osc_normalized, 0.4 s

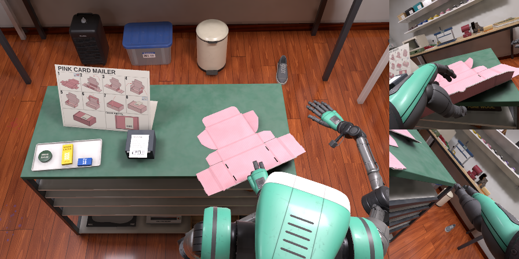R 722 -260 838, 39 15 -91, 70 59 40, 30, tips 55 104 75, 27 143 96, 4 153 102, -18 145 97, -39 122 85. L 382 23 944, 53 -14 -84, -79 -44 -42, 70, tips 15 -5 125, 23 -90 126, 6 -90 125, -10 -40 66, -21 -39 59. Base. Camera -267 216 2237, 55 6 -83, 8 -100 -2

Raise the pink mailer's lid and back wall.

[0.000, 0.000, 0.000, 0.000, 0.000, 0.000, 0.38, 0.000, 0.000, 0.000, 0.000, 0.000, 0.000, 0.000, 0.000, 0.000, 0.000, 0.000, 0.000, 0.000, 0.000, 0.000, 0.042, 0.023, -0.017, -0.024, 0.035, 0.007, -0.14, 0.000, -0.005, -0.001, 0.000, 0.034, -0.001, 0.000, 0.038, 0.004, 0.000, 0.003, 0.012, 0.002, 0.000, 0.008, 0.000, 0.000, 0.000]
